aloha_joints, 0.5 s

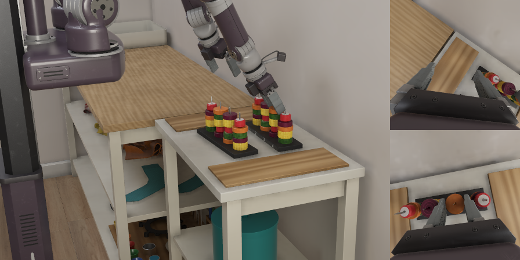R joints -19 60 28 62 -85 9 -78, 612 -32 109, 50 1 -86, 1 -100 0, 43. L joints -1 36 37 87 -121 14 -36, 546 228 175, 46 21 -87, 42 -91 0, 94. Torso joints 908. Base. Camera -131 -1592 638, 28 90 -33, 95 -31 -4
[-0.020, 0.633, 0.645, 1.511, -2.104, 0.253, -0.624, 1.00, -0.339, 1.054, 0.484, 1.080, -1.487, 0.159, -1.370, 0.46, 0.908, 0.000, 0.000, 0.000]

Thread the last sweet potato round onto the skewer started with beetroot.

[-0.020, 0.634, 0.645, 1.511, -2.103, 0.253, -0.624, 1.00, -0.338, 1.060, 0.476, 1.084, -1.483, 0.159, -1.374, 0.62, 0.908, 0.000, 0.000, 0.000]
